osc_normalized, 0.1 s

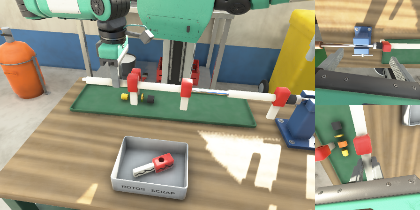R 574 -57 137, 1 -1 -100, 99 17 1, 19. L 507 474 264, 0 0 -100, 0 -100 0, 110. Camera 1035 193 454, -76 -21 -62, -29 96 3

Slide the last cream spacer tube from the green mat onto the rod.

[0.000, 0.000, 0.000, 0.000, 0.000, 0.000, 0.38, 0.000, 0.000, 0.000, 0.000, 0.000, 0.000, -1.00]
